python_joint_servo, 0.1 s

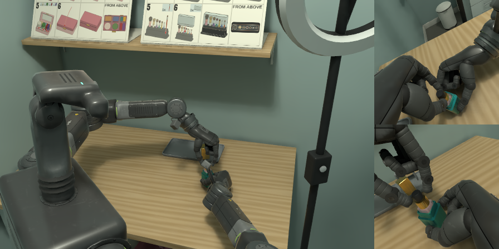R joints 73 10 -90 80 16 -27 129, 559 197 828, 0 87 -50, 100 0 0, 16, tips 15 26 124, 15 69 125, 7 45 63, -10 43 55, -22 42 51. L joints 94 52 -89 86 109 -54 -16, 562 198 897, -11 -15 -98, -67 74 -4, 10, tips 15 -29 124, 15 -63 125, 7 -44 67, -10 -42 60, -22 -41 54. Torso joints 220. Base. Camera -54 -581 1616, 49 72 -49, 81 -59 -5
right.servo_j([1.270, 0.167, -1.571, 1.389, 0.275, -0.467, 2.250])
right.gripper.move(0.016)
right.move_thumb(0.015, 0.026, 0.124)
right.move_index(0.015, 0.069, 0.125)
right.move_middle(0.007, 0.045, 0.063)
right.move_ring(-0.010, 0.043, 0.055)
right.move_little(-0.022, 0.042, 0.051)
left.servo_j([1.646, 0.903, -1.549, 1.506, 1.901, -0.938, -0.287])
left.gripper.move(0.010)
left.move_thumb(0.015, -0.029, 0.124)
left.move_index(0.015, -0.063, 0.125)
left.move_middle(0.007, -0.044, 0.067)
left.move_ring(-0.010, -0.042, 0.060)
left.move_little(-0.022, -0.041, 0.054)
torso.move(0.220)
base.move(0.000, 0.000, 0.000)

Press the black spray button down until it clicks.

right.servo_j([1.268, 0.165, -1.572, 1.385, 0.276, -0.468, 2.250])
right.gripper.move(0.001)
right.move_thumb(0.016, 0.047, 0.117)
right.move_index(0.018, 0.048, 0.119)
right.move_middle(0.007, 0.044, 0.063)
right.move_little(-0.022, 0.041, 0.051)
left.gripper.move(0.011)
left.move_index(0.015, -0.065, 0.125)
left.move_middle(0.006, -0.045, 0.070)
left.move_ring(-0.010, -0.042, 0.063)
left.move_little(-0.022, -0.041, 0.057)
